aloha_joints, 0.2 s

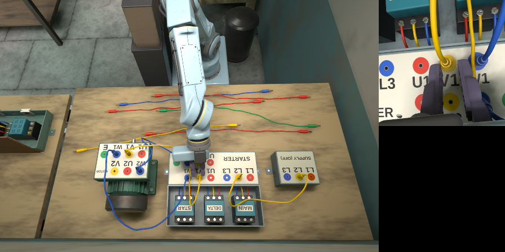R joints 123 23 36 98 -30 25 4, 22 -605 88, 5 -67 -74, -100 -8 1, 17. Torso joints 292. Base. Camera 13 -753 779, -3 40 -92, 100 -1 -4
[2.140, 0.410, 0.637, 1.716, -0.524, 0.438, 0.073, 0.24, 0.292, 0.000, 0.000, 0.000]

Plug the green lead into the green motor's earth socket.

[2.207, 0.369, 0.701, 1.732, -0.482, 0.476, 0.005, 0.24, 0.292, 0.000, 0.000, 0.000]
